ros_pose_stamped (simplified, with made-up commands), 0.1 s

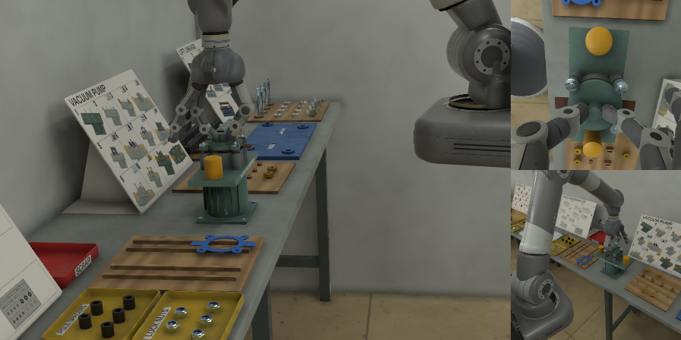R 565 165 187, 0 0 -100, 97 23 0, 13, tips 0 -21 175, 30 98 175, 0 16 178, -30 100 174. Base. Camera -161 1557 541, 41 -87 -27, -91 -41 -6
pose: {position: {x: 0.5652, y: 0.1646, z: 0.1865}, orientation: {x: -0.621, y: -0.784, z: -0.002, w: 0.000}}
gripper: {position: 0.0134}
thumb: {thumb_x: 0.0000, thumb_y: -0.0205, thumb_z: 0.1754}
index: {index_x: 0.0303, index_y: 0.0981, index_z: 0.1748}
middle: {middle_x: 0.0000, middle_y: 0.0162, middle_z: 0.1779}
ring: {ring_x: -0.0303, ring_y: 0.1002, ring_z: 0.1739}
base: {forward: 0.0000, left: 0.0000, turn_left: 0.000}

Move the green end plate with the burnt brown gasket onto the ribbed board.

pose: {position: {x: 0.5654, y: 0.1646, z: 0.1877}, orientation: {x: -0.621, y: -0.784, z: -0.002, w: 0.000}}
gripper: {position: 0.0005}
thumb: {thumb_x: 0.0000, thumb_y: -0.0058, thumb_z: 0.1691}
index: {index_x: 0.0303, index_y: 0.0941, index_z: 0.1768}
middle: {middle_x: 0.0000, middle_y: -0.0060, middle_z: 0.1673}
ring: {ring_x: -0.0303, ring_y: 0.0952, ring_z: 0.1759}
base: {forward: 0.0001, left: 0.0000, turn_left: 0.000}
